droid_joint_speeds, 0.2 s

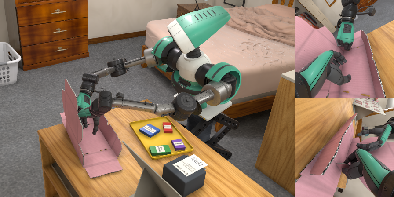R joints 78 35 -55 86 65 -53 -53, 703 -89 847, 62 -9 -78, 16 99 1, 0, tips 11 40 123, 17 52 124, 7 46 61, -10 43 55, -22 41 51. L joints 100 12 -59 39 95 -80 -52, 696 48 894, 0 -4 -100, -25 97 -4, 45, tips 15 -19 124, 21 -78 125, 4 -79 125, -12 -78 122, -28 -79 109. Torso joints 132. Base. Camera 1216 1119 1717, -53 -69 -49, -82 57 7

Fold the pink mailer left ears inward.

[-0.01, 0.00, 0.00, 0.00, 0.00, 0.01, 0.00, 1.00, 0.000, 0.000, 0.000, 0.000, 0.000, 0.000, 0.000, 0.000, 0.000, 0.000, 0.000, 0.000, 0.000, 0.000, 0.000, -0.23, 0.78, 0.08, 1.23, -0.17, 0.32, 1.02, 0.86, 0.007, -0.075, -0.022, 0.002, 0.041, -0.006, 0.000, 0.024, -0.001, 0.000, 0.000, 0.000, 0.000, 0.000, 0.000, 0.000, 0.000, 0.000, 0.00]
